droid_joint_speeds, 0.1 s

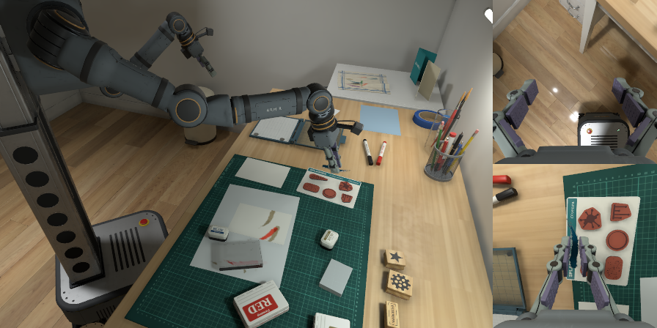R joints 51 20 42 8 -73 38, 695 -449 59, 33 -17 -93, -76 -63 -16, 13. L joints 13 1 117 1 -99 0, 548 217 130, 50 0 -87, 0 -100 0, 106. Torso joints 657. Camera 131 -1028 646, 34 72 -61, 91 -42 1

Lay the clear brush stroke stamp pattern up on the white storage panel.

[0.05, -0.03, -0.26, -0.02, 0.21, -0.03, 0.90, 0.00, 0.00, 0.01, 0.00, 0.00, 0.00, 0.00, 0.000]
